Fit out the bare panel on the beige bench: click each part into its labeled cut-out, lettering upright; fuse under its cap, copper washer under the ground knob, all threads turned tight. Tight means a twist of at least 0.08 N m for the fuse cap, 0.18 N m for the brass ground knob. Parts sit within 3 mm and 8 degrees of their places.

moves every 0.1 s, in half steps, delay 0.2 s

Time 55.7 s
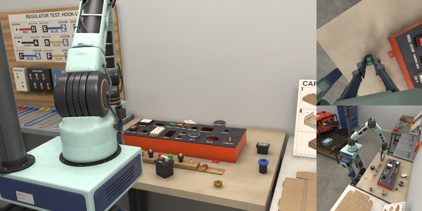C517 R453631551499600500560500580025e461487505

R520426522500530500500
R535416539500554500500
R551436557498578500500
R563460569498596500500
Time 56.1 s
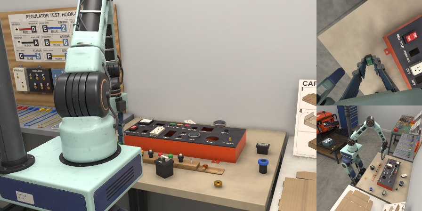C517 R455621553500600501568500573025e461482500

R566482573500600500500
R566492571502598500500
R559498563502588498500
R547502551500572498500
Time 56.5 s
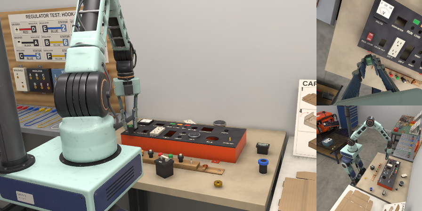C517 R468611567499600500599501516025e462484502

R529504535502548498500
R516508518502526500500
R506510506502510500500
R502508502
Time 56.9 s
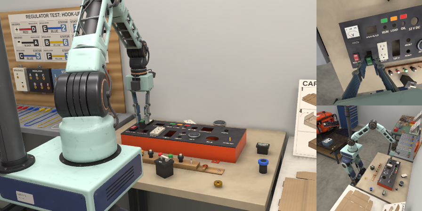C517 R478611578499600500593501462025e462491509

R500504500
R500502500
hold
hold
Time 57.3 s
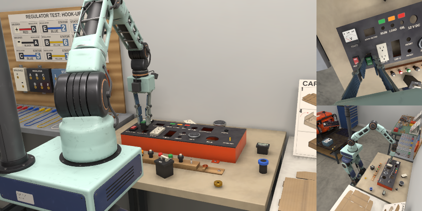C517 R479613579499600501591501458025e462492510

hold
R500504500
R500510500
R500512500
R500510500
R500510500
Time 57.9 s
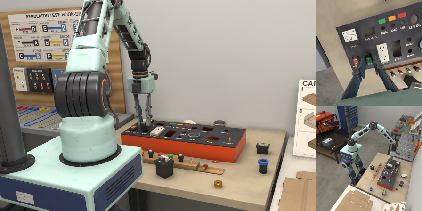C517 R479614579499600501591501458025e462493510

R500510500
R500510500
R500512498
R500512498
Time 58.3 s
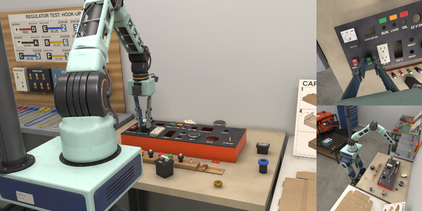C517 R479616579499600501591501458025e462494511

R500512498
R500512500
R500512500
R500512500
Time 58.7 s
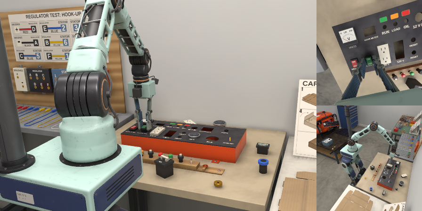C517 R479618579499600501591501458025e463495512

R500510498
R500514498
R500518498
R500522498
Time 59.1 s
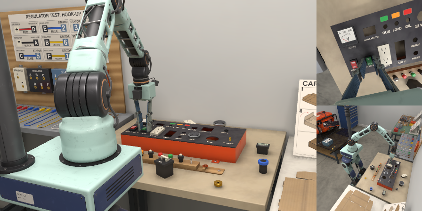C517 R479620579499600501591501458025e463496513

R500528498
R500532498
R500504504
R500502502
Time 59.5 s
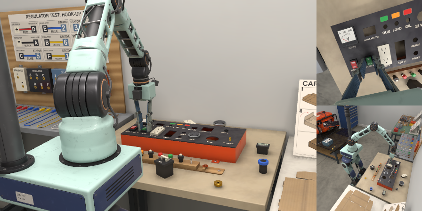C517 R479620579499600501591501458025e463496513

hold
hold
hold
hold
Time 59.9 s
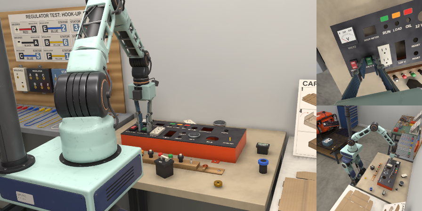C517 R479620579499600501591501458025e463496513

R500498498
R500494498
hold
hold
R500494498500500500510
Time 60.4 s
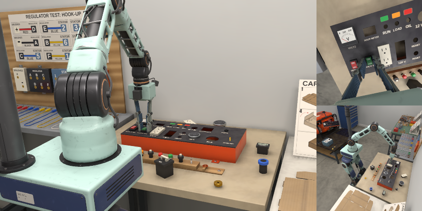C517 R479620579499600501591501458025e463496513

R500496498500500500508
hold
hold
R500498502
R500490500
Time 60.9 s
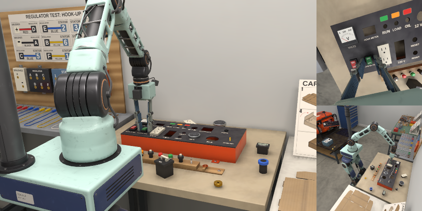C517 R479620579499600501591501458033e463496512

R500470500
R502456492500498500530
R513462458500480500500
R526478421498462500500
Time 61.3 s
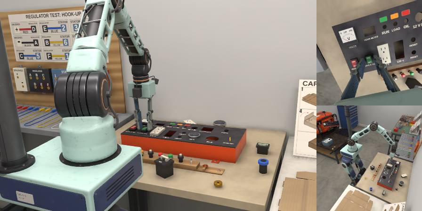C517 R479617579499600501591501458033e463494511

R532492399498452500500
R532498393500448500500
R532502391500446500500
R532502389498446500500
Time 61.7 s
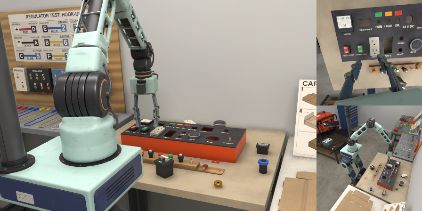C517 R484611564500600500598501481063e466484501

R534502389498446500500
R532500391498446500500
R532500393498448500500
R532500395498448500500
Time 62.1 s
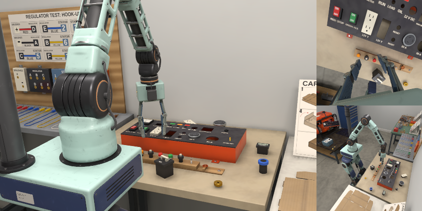C517 R490612543500600501599500517063e473474487

R528500409498456500500
R520502430498466500500
R511508458498478500500
R506512480498490500500
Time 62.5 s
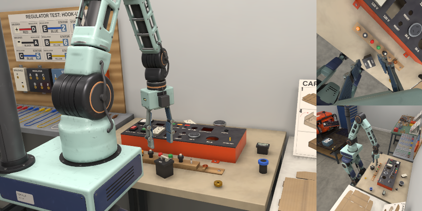C517 R497612518500600501583499556063e478468474

R504512494
R500508500
hold
R500502500
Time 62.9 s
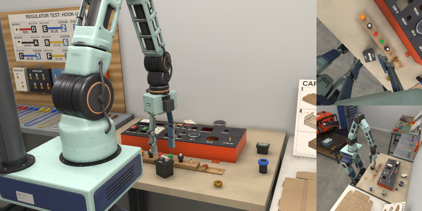C517 R499614512500600501576500564063e480468472

hold
hold
R500520502
R500540502
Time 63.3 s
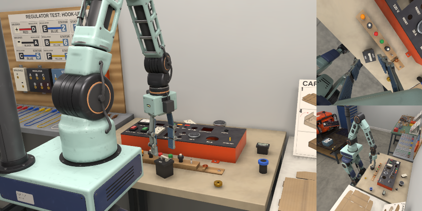C517 R499614512500600500577500564063e480468473

R500544502
R500534500
R500522500
R500512500500500500471
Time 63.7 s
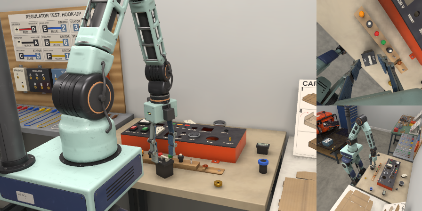C517 R499622512500600500577500564063e483472479

R500506500
hold
hold
hold
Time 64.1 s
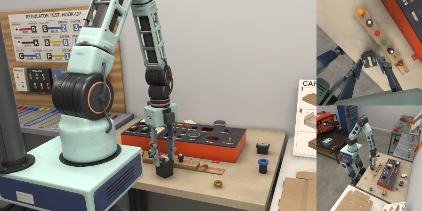C517 R499624512500600500577500564053e485474481

hold
R500496500
R502474504500504500500
R506448510500512500500
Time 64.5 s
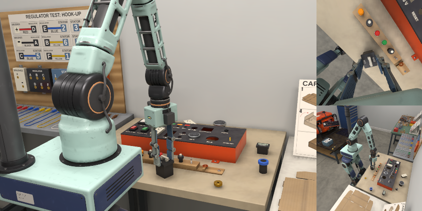C517 R499624512500600500577500564046e485474481

R521426530500538500500
R539418553500566500500
R552434575500588500500
R558458585500602500500
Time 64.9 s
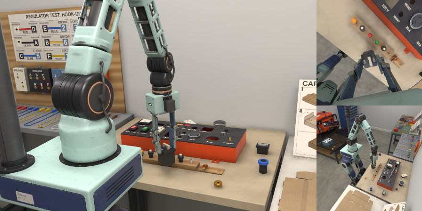C517 R502612517500600500588500548046e480469475

R560480587500604500500
R562490587500606498500
R562494585502606498500
R562494589502610496500
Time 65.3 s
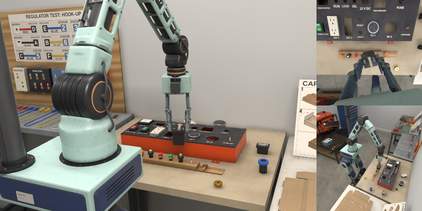C517 R513604532499600500599501484046e479472482

R560494587502608498500
R560494587502606498500
R560494587502606498500
R558496585502604498500
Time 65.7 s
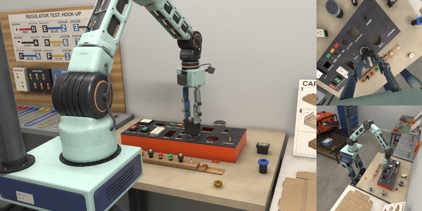C517 R528603554499600500547500412046e481483497

R552500579502594498500
R545506565502578498500
R531514541502552498500
R516518520502528498500
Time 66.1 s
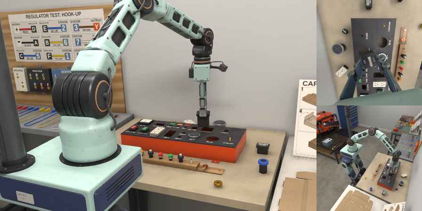C517 R539602569499600500483499401046e485500510

R506516508
R502508504
R500504500500500500500
hold
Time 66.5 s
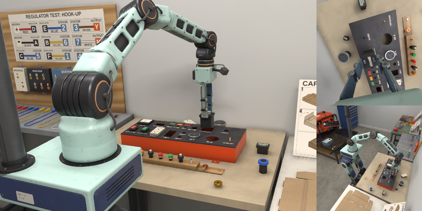C517 R544606575499600500458500409046e488508514

R500500500
hold
hold
R500504500
R500508500500502500500
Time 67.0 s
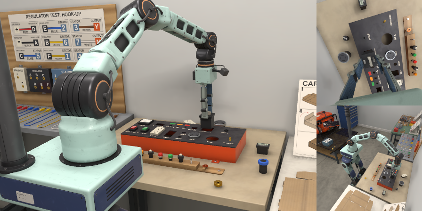C517 R544606576499600500458500409046e488509514

R500512500
R500510500
R500510500
R500510500
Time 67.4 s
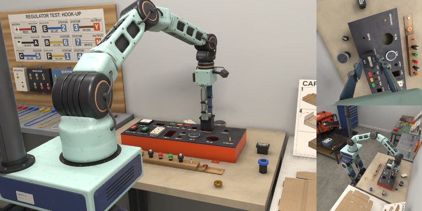C517 R544608576499600500457500410046e488510515

R500510498
R500510498
R498510498
R498512500
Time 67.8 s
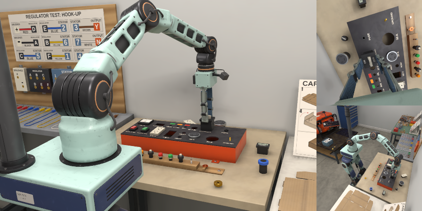C517 R544611576499600501457500410046e488510515

R498512500e494510508
R500512500
R500512498
R500510498500500500500
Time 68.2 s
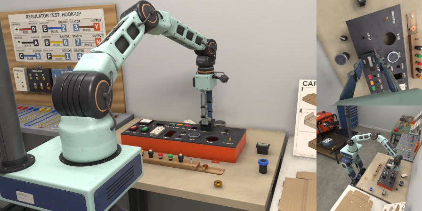C517 R544613576500600501457500410046e488511516

R500510498
R500510500
R500512500
R500510498
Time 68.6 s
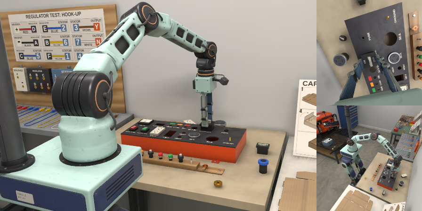C517 R544615576500600501457500410046e488513517

R500510498
R500510500
R500512500
R500512500
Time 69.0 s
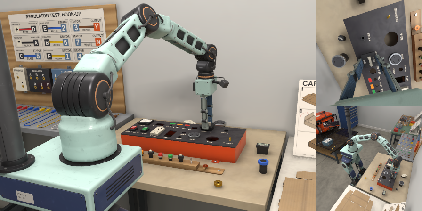C517 R544618575500600501457501410046e488514517

R498510500
R498508500
R500512500
R500518500
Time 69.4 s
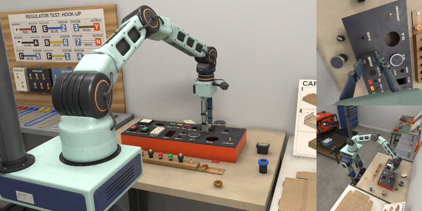C517 R544620576500600501457500410046e488515517

R500522500
R500528500
R498532500
R498536498
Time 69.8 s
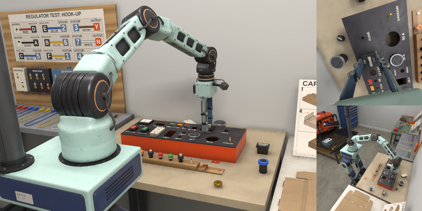C517 R544620576500600501457501410046e489516518

R498540498
R500504500
hold
hold
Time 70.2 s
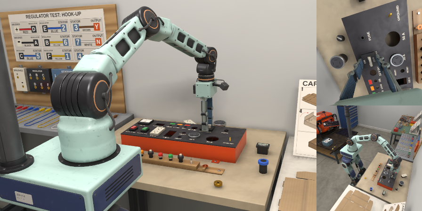C517 R544620576500600501457501410046e489516518

hold
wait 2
R498498500
R498494498
hold
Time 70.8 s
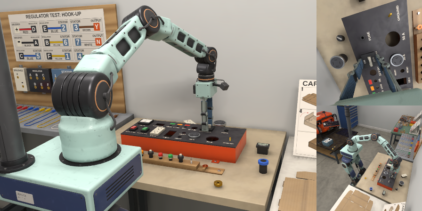C517 R544620576500600501457501410046e489515517

hold
R498496500498500500510
R498496500498500500508
R500498500
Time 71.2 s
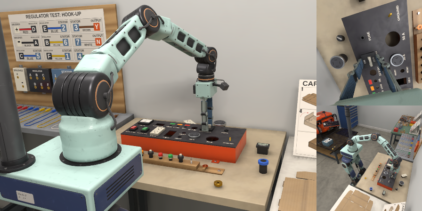C517 R544620576500600501457501410046e488515517

R502500500500500500500
R502498500
R500488498
R502470494500496500500
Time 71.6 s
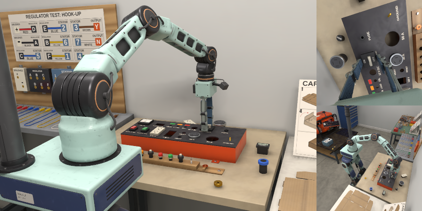C517 R544620576499600500457500410054e489515517

R508458484500488500496
R529468451500468500500
R550484417500446500500
R560496399500434500500
